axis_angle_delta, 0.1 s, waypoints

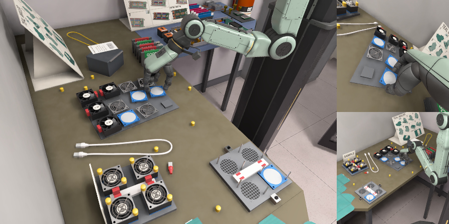R 453 -186 35, 0 0 -100, 93 -38 0, 30, tips 19 22 149, 19 90 150, 8 53 89, -13 48 80. Base. Camera 889 398 594, -48 -55 -69, -79 61 5

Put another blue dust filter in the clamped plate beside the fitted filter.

position: 0.1 0.0 0.1; rotation: -0.11 0.48 0.87 0.4; gripper: 2.2; thumb: 0.0 0.7 0.0; index: 0.0 -0.7 0.0; middle: 0.0 0.0 0.0; ring: 0.0 0.0 0.0
